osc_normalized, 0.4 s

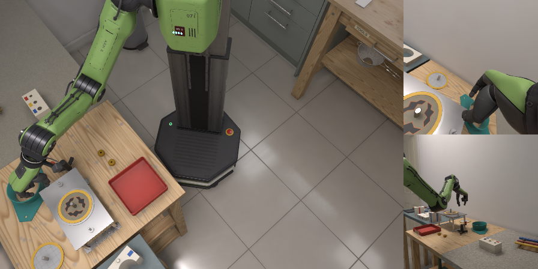R 609 -388 194, 1 0 -100, 73 -68 1, 21, tips 15 21 124, 15 71 125, 7 43 74, -10 40 66. Base. Camera 808 159 1166, -43 -7 -90, -15 99 -1

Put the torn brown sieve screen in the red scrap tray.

[0.083, 0.458, -0.023, 0.001, -0.002, 0.388, 0.63, 0.000, 0.008, 0.000, 0.002, -0.006, 0.000, -0.003, -0.001, 0.002, 0.003, 0.001, -0.003, 0.000, 0.000, 0.000]
